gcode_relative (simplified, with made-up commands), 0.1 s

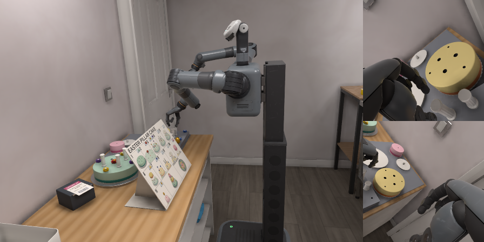R 458 -457 322, -1 0 -100, 90 43 -1, 22, tips 17 20 124, 26 73 125, 6 43 75, -13 40 67. L 517 -165 128, 8 6 -99, -99 -11 -8, 19, tips 17 -21 124, 26 -71 125, 6 -44 75, -13 -41 66. Base. Camera -22 1496 671, 26 -92 -29, -96 -25 -8

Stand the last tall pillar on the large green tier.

T1 G91 G1 X0.0 Y0.0 Z0.0 A0.0 B0.0 C0.0 S22.8
T2 G91 G1 X0.4 Y-0.9 Z-6.2 A0.0 B0.0 C0.0 S19.8
